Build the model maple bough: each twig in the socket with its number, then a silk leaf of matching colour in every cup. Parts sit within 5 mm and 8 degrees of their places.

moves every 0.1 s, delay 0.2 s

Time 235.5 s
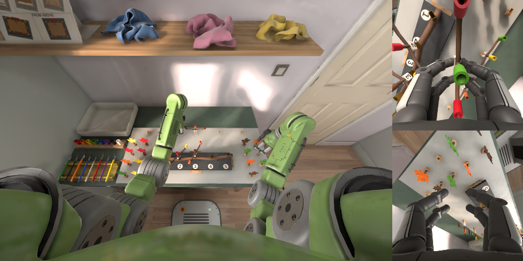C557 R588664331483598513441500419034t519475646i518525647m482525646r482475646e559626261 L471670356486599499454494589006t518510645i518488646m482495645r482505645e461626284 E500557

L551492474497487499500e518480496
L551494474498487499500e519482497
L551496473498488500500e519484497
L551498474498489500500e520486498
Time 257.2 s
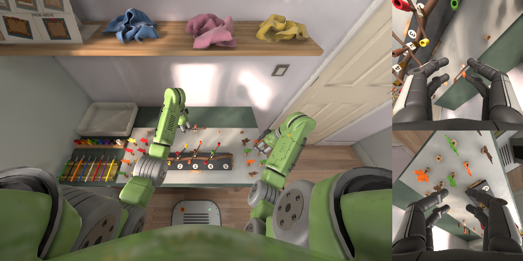C557 R588664331483598513441500419034t519475646i518525647m482525646r482475646e559626261 L482662362506599508446496584034t519525647i518475647m482475646r482525647e459619283 E500557

L532512532507519499500
L529522530507519499500
L526531526507518499500
L518543518507517500500
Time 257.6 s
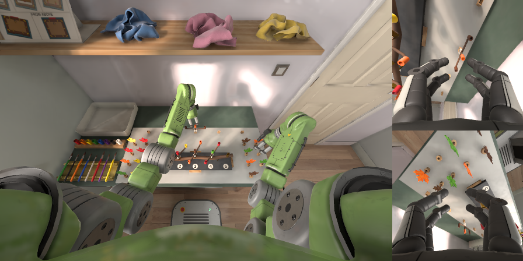C557 R588664331483598513441500419034t519475646i518525647m482525646r482475646e559626261 L495665376509599513470490595034t519525647i518475647m482475646r482525647e465615293 E500557

L509551510507516500500
L503556503506513500500
L500554500505509499500
L499548498503505499500
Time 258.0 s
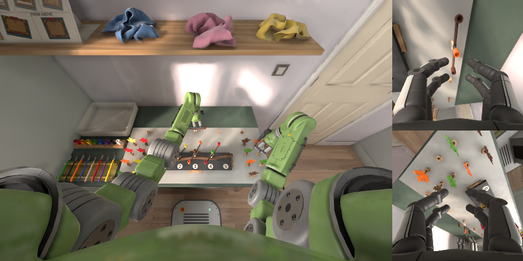C557 R588664331483598513441500419034t519475646i518525647m482525646r482475646e559626261 L502683383512598518494482598034t519525647i518475647m482475646r482525647e469616298 E500557

L498540498
L498529499
L498519499
L499509498
